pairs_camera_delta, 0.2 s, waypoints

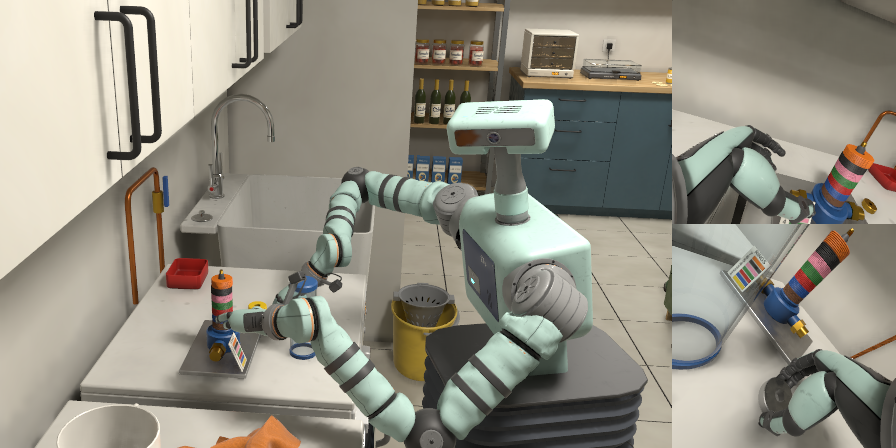R -105 230 1691, -3 94 35, -100 0 -9, 36, tips 13 13 105, 20 62 106, 5 62 105. L -190 183 1420, -28 11 95, 95 -9 29, 41, tips 13 -2 104, 13 -76 105, 5 -37 62. Base. Camera 832, 2 -93 -36

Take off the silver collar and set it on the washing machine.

R: position x=+0 y=+3 z=+2 rotation rx=+0.2 ry=+0.1 rz=-0.4 grip=-14 thumb thumb_x=+1 thumb_y=+17 thumb_z=-3 index index_x=-1 index_y=-9 index_z=-1 middle middle_x=+0 middle_y=-7 middle_z=-2 | L: position x=-19 y=+4 z=+33 rotation rx=+2.3 ry=-0.7 rz=+0.7 grip=-1 thumb thumb_x=+0 thumb_y=+0 thumb_z=+0 index index_x=+0 index_y=+0 index_z=+0 middle middle_x=+0 middle_y=+0 middle_z=+0 | base forward=+0 left=+0 turn_left=+0.0
